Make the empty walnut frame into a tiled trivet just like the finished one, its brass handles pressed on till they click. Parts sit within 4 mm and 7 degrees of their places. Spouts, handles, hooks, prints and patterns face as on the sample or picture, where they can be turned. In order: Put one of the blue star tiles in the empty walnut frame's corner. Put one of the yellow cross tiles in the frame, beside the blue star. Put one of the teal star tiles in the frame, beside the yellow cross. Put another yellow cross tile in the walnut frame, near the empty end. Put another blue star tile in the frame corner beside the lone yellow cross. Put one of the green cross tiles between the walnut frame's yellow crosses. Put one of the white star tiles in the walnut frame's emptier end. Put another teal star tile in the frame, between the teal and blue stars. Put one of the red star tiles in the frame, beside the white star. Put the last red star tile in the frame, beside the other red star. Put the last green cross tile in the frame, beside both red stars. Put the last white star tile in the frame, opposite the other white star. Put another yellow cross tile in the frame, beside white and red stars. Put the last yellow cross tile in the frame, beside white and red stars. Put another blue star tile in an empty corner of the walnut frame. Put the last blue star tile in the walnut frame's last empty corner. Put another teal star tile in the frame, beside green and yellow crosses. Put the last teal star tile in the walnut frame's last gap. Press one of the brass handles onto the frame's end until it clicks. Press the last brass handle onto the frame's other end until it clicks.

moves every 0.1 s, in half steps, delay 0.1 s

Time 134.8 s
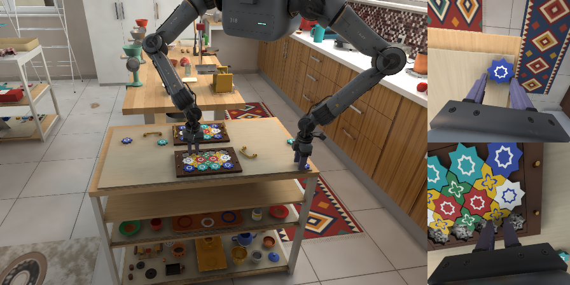C531 R479688539500600500401500485022e436574582 L601690522500600501506501400042e659567513

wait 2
R499498499 L500498500
R499484499 L500484500
R494468503500502500530 L493466502500502500500
R466464512500516500500 L466456510500514500500
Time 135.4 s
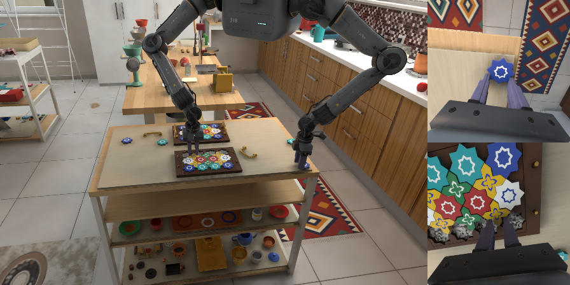C531 R479687539500600500401500485022e435573582 L601689522500600501506501400039e660566513

R433468528500532500500e455470545 L434458521500530500500
R402480540500544500500 L401476536500544500500
R388494546500554500500 L381492539500554500500
R386500549500558500500 L377498541500558500500
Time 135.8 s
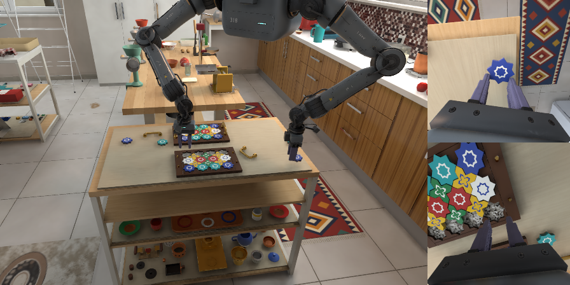C531 R466680544500600500400500506040e426568591 L588680526500600500485500401039e656570513

R388500546500558500500 L380500538500558500500
R390500545500558500500 L382500538500558500500
R390502545500558500500 L382500538500558500500
R390500545500558500500 L381500539500558500500
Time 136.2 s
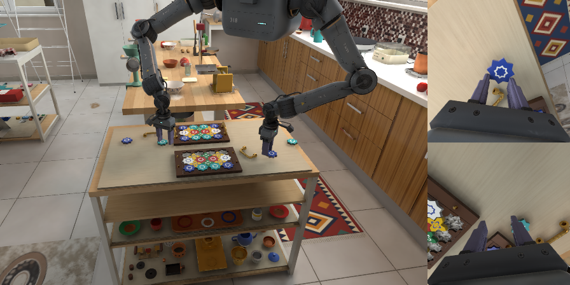C531 R441680554500600500413500548052e420563608 L562680535500600500444500417039e638589517

R390500545500556500500 L382500538500558500500
R388500546500556500500 L381500539500558500500
R390500545500556500500 L381500539500556500500
R395502542500552500500 L389500536500552500500
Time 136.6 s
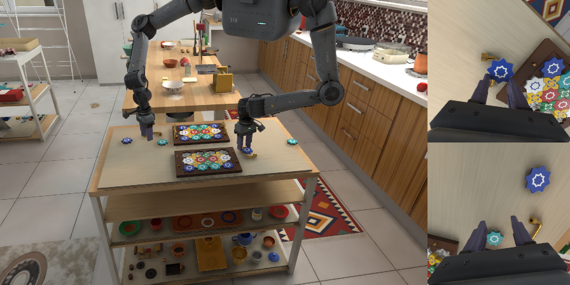C531 R417680565500600500442500581052e417559619 L536680544500600500413500450039e612602523

R411508537500544500500 L405502532500544500500
R441516525500528500500 L437510521500530500500
R472522512499514501500 L465516511500516500500
R494518503 L489512503
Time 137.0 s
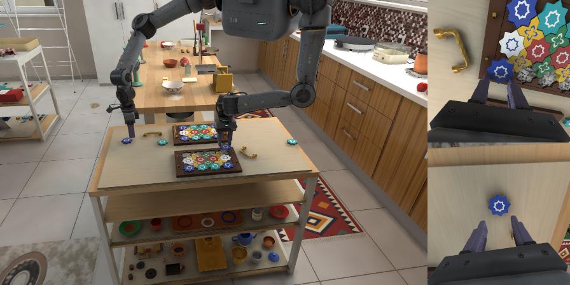C531 R397682573501600500471500596052e417559621 L515681551500600500402500481039e589604524

R500506500501502501500
hold
hold
hold
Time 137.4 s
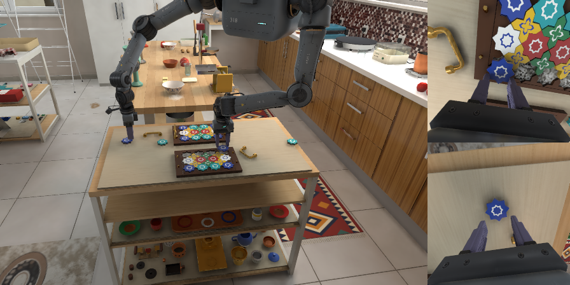C531 R397684573500600500473500596052e418561620 L513683551500600500401500483039e587604523

hold
R501510501500498500500 L500506500500502500500
R503520503 L500512500
R503524503 L500516500500502500500
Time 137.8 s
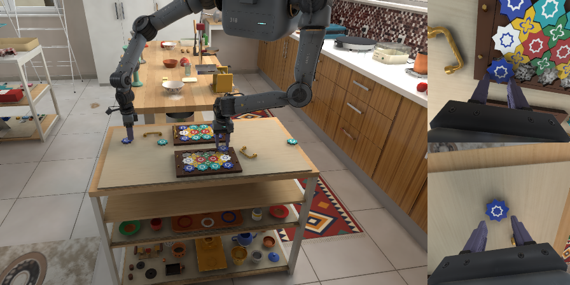C531 R397685573500600500473500596052e418561620 L513684552500600500401500484039e587604523

R501522501 L500516500
R500518500 L500514500
R500512500500500500482 L501512499500500500510
L501508499500500500506
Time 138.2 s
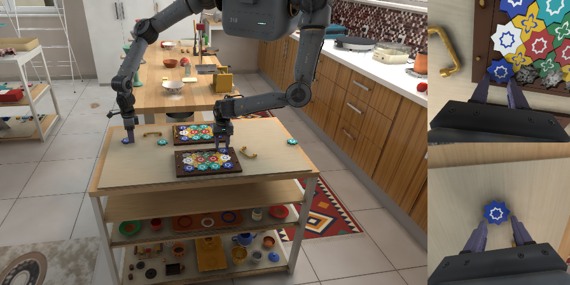C531 R397690573500600500473500596052e420564618 L513687552500600500401500485039e586603521

L500502500
hold
hold
hold
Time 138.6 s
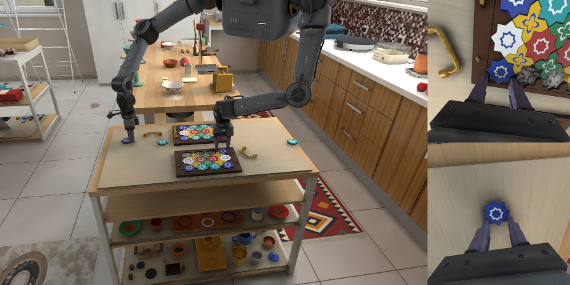C531 R397690574500600500473500596039e420564617 L514688552500600500401500484045e586603521

R499498499 L500496500
R499484499e490484505 L500484500
R504468498500496500500 L506470503500496500507
R527456492500484500500 L531466510500482500500
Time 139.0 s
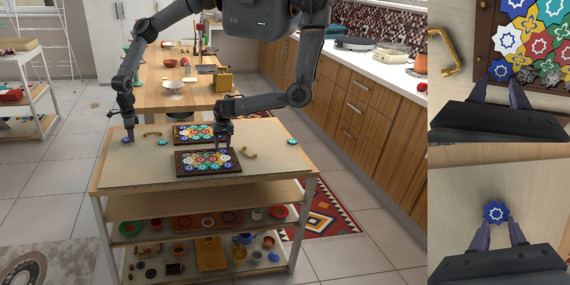C531 R397688573500600500472500596039e419563617 L514685551500600500401500484045e586603521

R557454480500470500500 L566472518500466500500
R585472467500456500500 L594484522500454500500
R599492461501448499500 L604494526500446500500
R602500458501444499500 L604500526500442500500
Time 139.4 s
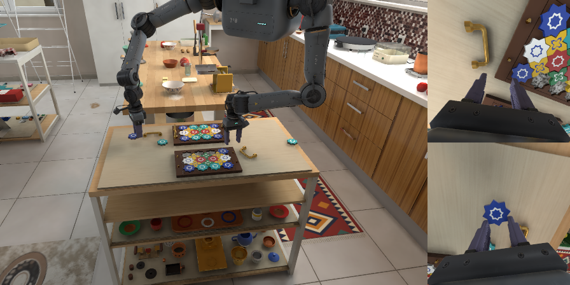C531 R411680568499600500448500586039e416558621 L529680556500600501409500458052e602605527

R599500461500442500500 L601502526499442499500
R598500463499442499500 L599502526500442500500
R596500464499444499500 L596500526500442500500
R598500460500444500500e511512447 L596500524500444500500
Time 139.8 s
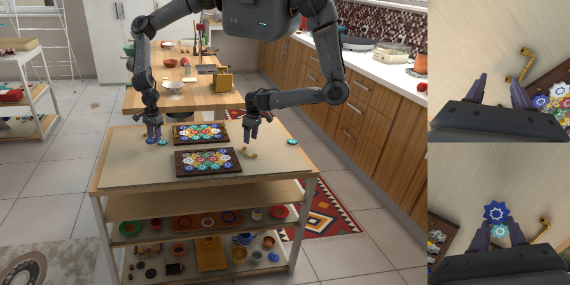C531 R433680560500600500417500555039e418560615 L551680561500600500437500422052e622599520

R599500461500442500500 L596500526500444500500
R598500460500442500500 L596500524500442500500
R598500463500444500500 L599502526503442500500
R594500464501448499500 L600500528501442501500
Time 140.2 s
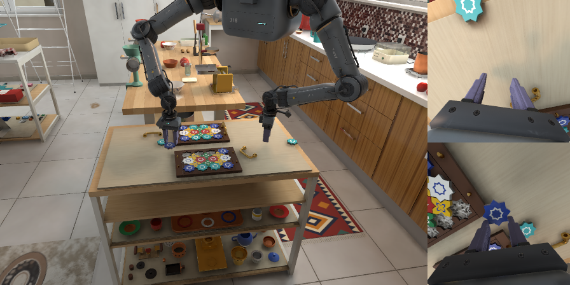C531 R454680551500600500401500514039e421564603 L572680567500600500476500403052e630590508

R585504467501456499500 L601500526500442500500e508482477
R559512478500470500500 L597502525500448500500e518488498
R532518489500482500500 L587506524500454500500e540490524
R513512498 L562514519499468499500e538494530
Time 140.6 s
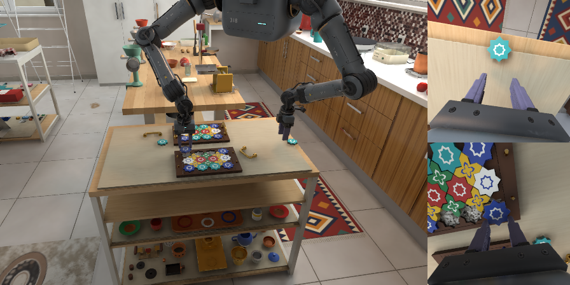C531 R470682545500600500401500485039e427568590 L594681572500600501517501401052e633585504

L533520509499484499500
R496500499 L507514501500494500500
hold
hold
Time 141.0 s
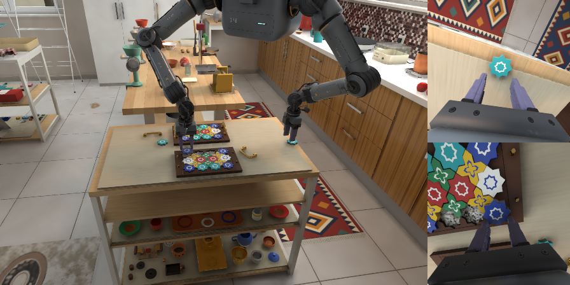C531 R471683544500600500401500484039e429569589 L600683574500600500529500404052e639584509

hold
R500504503 L500512500
R500510503 L501524501500498500500
R500516503499502501500 L500526503
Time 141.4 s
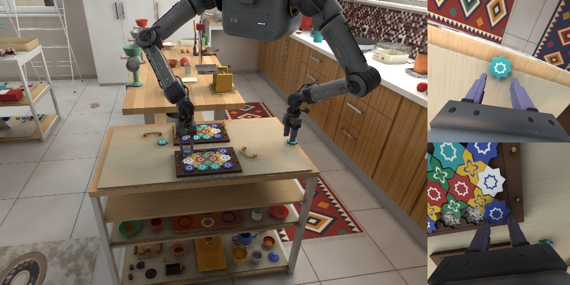C531 R471684545500600500401500484039e429570589 L601685574500600500529500404052e639585509

R499518501 L499522501
R500516500500500500500 L499516499
R500512500500500500510 L501510499500500500482
R500506500500500500506
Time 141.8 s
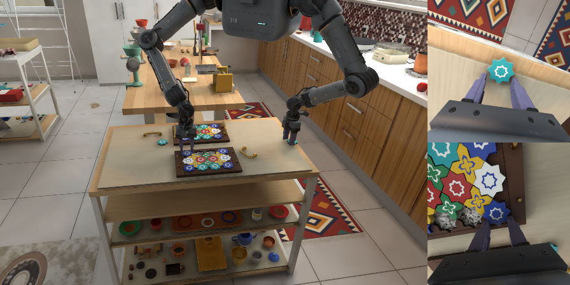C531 R471687545500600500401500484039e430571589 L601690574500600500529500404052e638586511

R500502500 L499502501
hold
hold
hold
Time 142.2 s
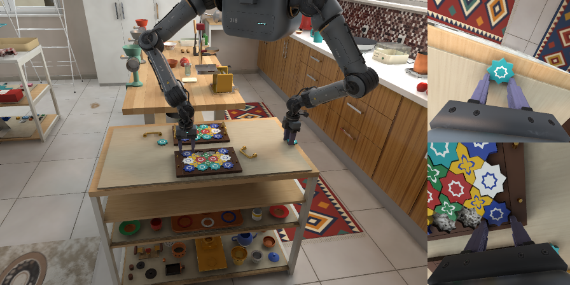C531 R471688545500600500401500484048e430572588 L601690574500600500530500404039e638586511

R500498500 L500498500
R500486500 L500484500
R499470501 L496468499500504500500
R494444503 L467456491500516500500
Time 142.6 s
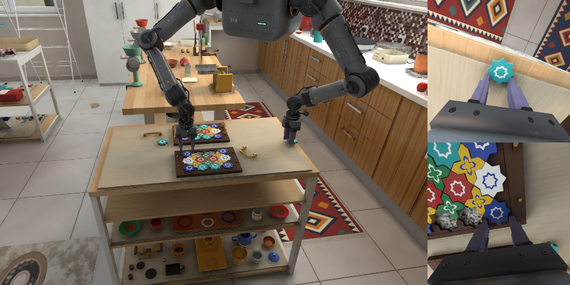C531 R471686545500600500401500484045e430571589 L601687574500600500529500404039e639586511

R486426512500504500507 L431456483500530500500
R455440537500510500500 L397472475500544500500
R427468563500516500500 L380492473500554500500
R415488582503520500500 L377500473500558500500
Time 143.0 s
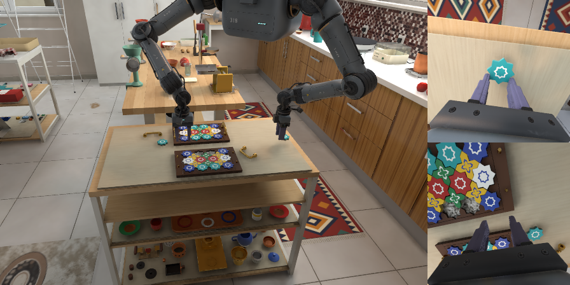C531 R465673550500600499401500489045e423564595 L584680570500600500503500400039e635586506

R415498582501520499500e468460590 L382500472500558500500
R415502579500520500500e475460589 L386500467500558500500
R416508575500520500500e483466583 L384500469500558500500
R437534559500516500500 L384500469500560500500
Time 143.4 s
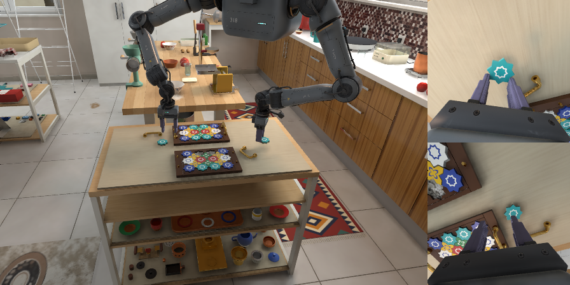C531 R446673568500600500400500505052e415556615 L558680564500600500460500408039e630593516

R460556537500510500500 L386498470500560500500
R484554515 L386498467500558500500
R494536503 L384500469499558501500e389530528
R497518500 L379500469499558501500e377520508
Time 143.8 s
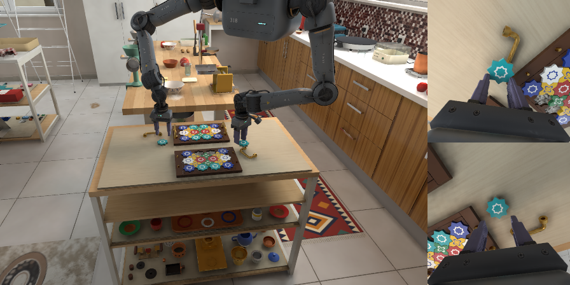C531 R438683575501600500401500511052e416557621 L532680557500600501424501435039e614603530

L377498467500558500500e373508499
L389500473500552500500
L403502475500544500500
L433510481500530500500
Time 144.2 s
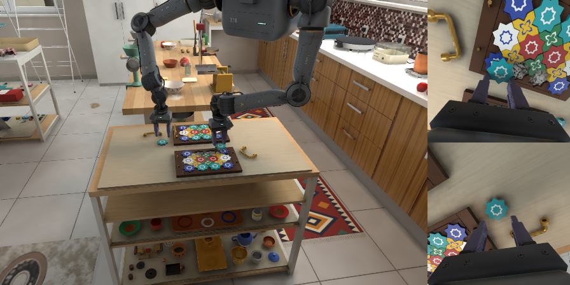C531 R438684575500600500401500511052e417558621 L507681551500600500404500472039e587605530

L463514490499518501500
L487512496
hold
hold
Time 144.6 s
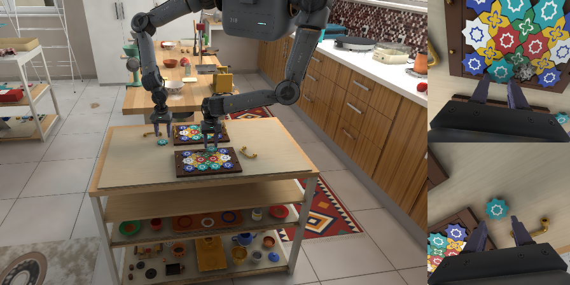C531 R438684575500600500401500511052e417558621 L499683549500600500401500484039e575603526

hold
R499508499 L500506500
R500518497 L500512500
R501522499 L500514500
R501520499 L500516500
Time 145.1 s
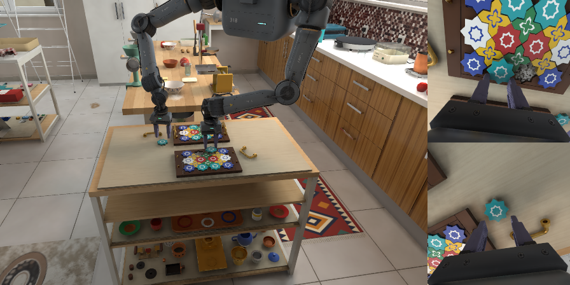C531 R438686575500600500401500511052e417559620 L499684549500600500401500483039e575602525

R501516501 L500516500
R501512501500500500482 L500512500500500500510
R500506500 L500506500500500500506
hold
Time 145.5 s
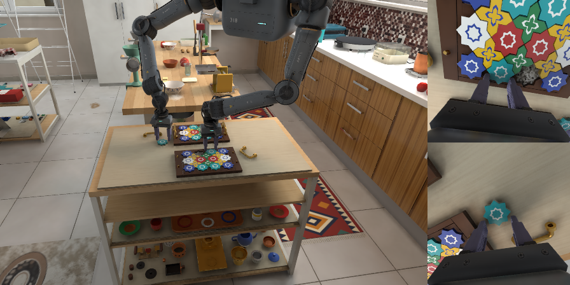C531 R438690575500600500401500511052e418561618 L499688549500600500401500483039e574602524

hold
hold
L500500500
R500498500 L500498500
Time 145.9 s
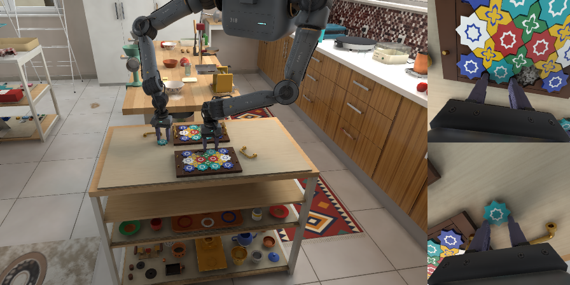C531 R438690575500600500401500511039e418561618 L499688549500600500401500483045e574602524

R500484500 L500486500
R501462499 L504472504
R507432496 L522462518
R521412489500498500500 L548456531501500499500
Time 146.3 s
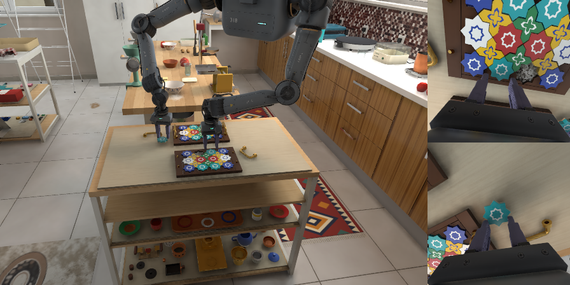C531 R439684575500600500401500511039e417559620 L500683550500600500401500483045e575602525

R558434467500490500500 L575464546
R594472446500484500500e506518435 L592474556500500500500
R616494431500480500500 L603478560
R616498431500480500500 L601476562
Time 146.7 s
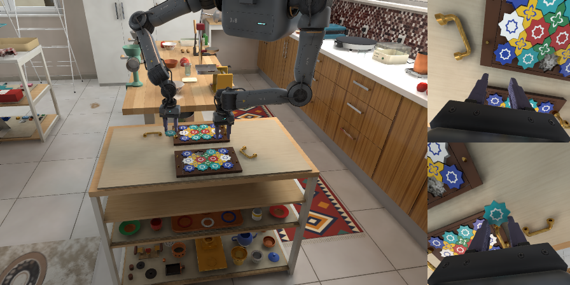C531 R453672566500600500400500503039e416556616 L517676560500600500401500483045e590606533

R612500435501480501500 L594476563
R608504437500480500500 L596478562
R597524443500484500500 L591480555
R576544456500488500500 L577482550
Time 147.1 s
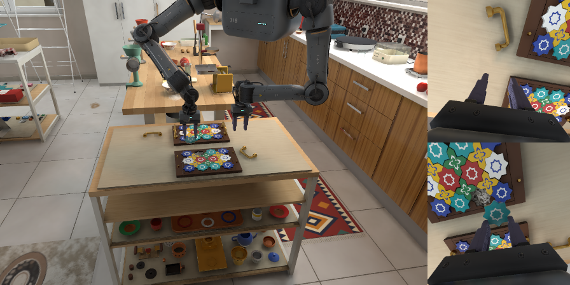C531 R477673551500600500401500487039e424566595 L538671574500600500401500483045e608606537

R540548477 L554488536
R510538493 L533494523
R497522500 L512498511
hold
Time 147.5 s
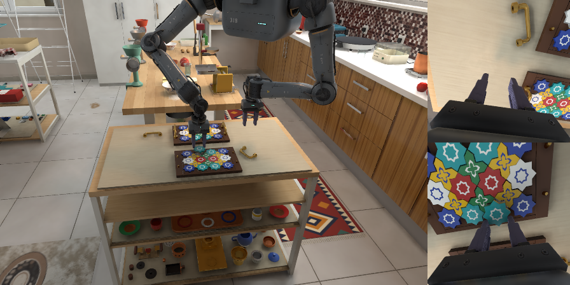C531 R485683547500600500401500484039e433574586 L549668580500600500401500483045e615604533

hold
hold
R497506500 L500500500
R497512500
R499516501
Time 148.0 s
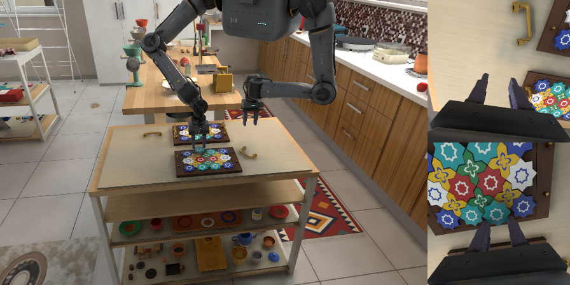C531 R485683547500600500401500484039e434574586 L549668581500600500401500483045e615604533

R500518500
R500516500
R500512500500500500510
R500506500500498500506
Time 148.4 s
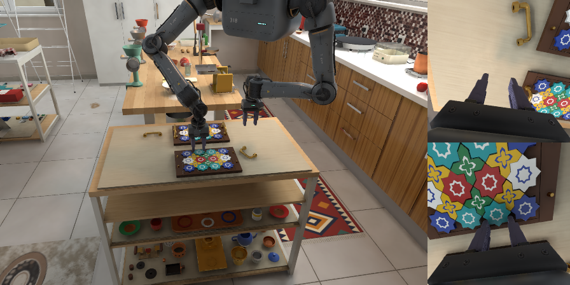C531 R485687547500600500401500484039e435575586 L549668581500600500401500483045e615604533

hold
R500500500500500500500
R500496500 L501500499500502500491
R500482500 L501504490500508500500
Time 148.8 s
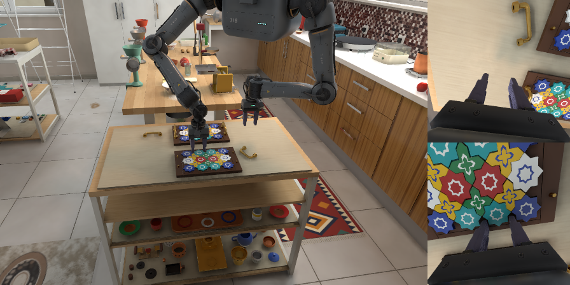C531 R485688547500600500401500483045e435576586 L549668581500600500401500483045e615604533

R499464499 L502506477500516500500
R499436499 L504512460500532500500
R500416500 L508518445500544500500
R499428499 L509520435500550500500e489484427
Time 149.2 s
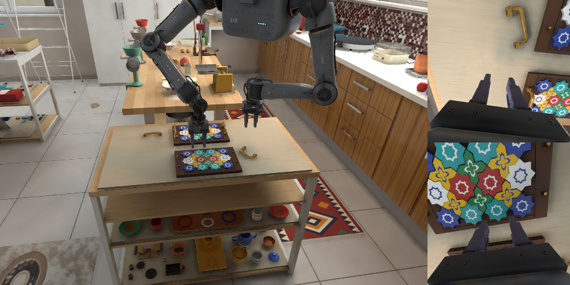C531 R485680547500600500401500483045e432573586 L550670576500600500400500497036e615603530

R499452499 L508520433500554500500e483476413
R503476500 L511522436500554500500
L511522436500554500500
L510520433500554500500
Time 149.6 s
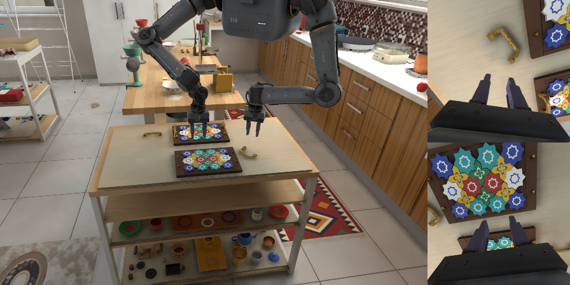C531 R485668547500600500401500483045e429568586 L552674562500600500407500536036e611598511

L509520435500554500500
L509520437500552500500
L508518442500548500500
L507514454500536500500
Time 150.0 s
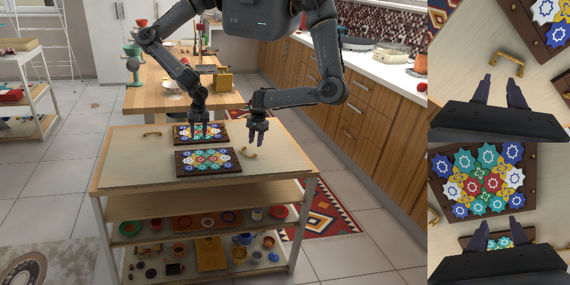C531 R485668547500600500401500483045e429568586 L553679547500600500429500571036e608589494

L505508472500522500500
L502504486500510500500
hold
hold
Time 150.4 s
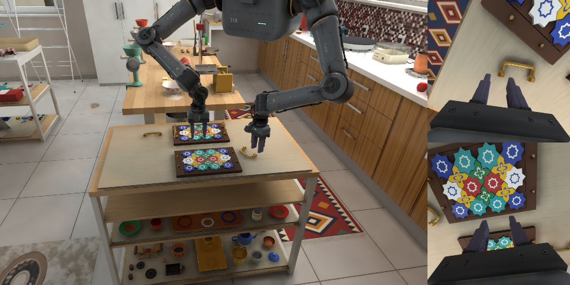C531 R485668547500600500401500483045e429568586 L555681540500600500444500583036e607584489

hold
L499504504
L496508507
L495508509
L496508507
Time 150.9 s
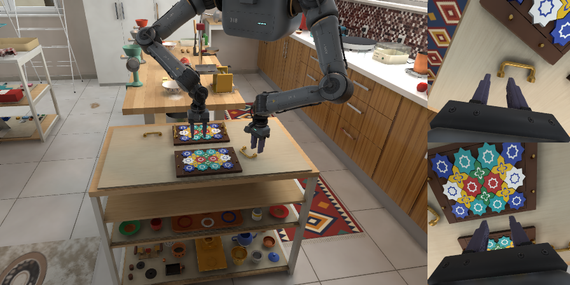C531 R485668547500600500401500483045e429568586 L554682541500600500444500583036e607585489

L499508504
L501510501
L500520500
L499528499
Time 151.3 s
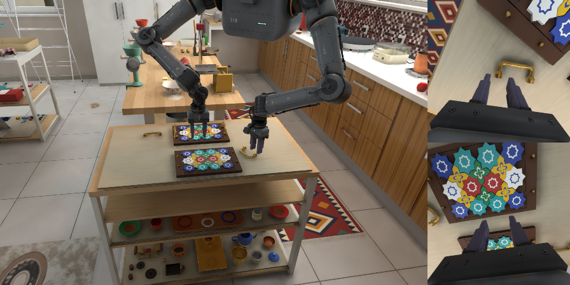C531 R485668547500600500401500483045e429568586 L554684542500600500444500583036e606585490

L500528500
L500524500
L500518500
L500512500500500500476
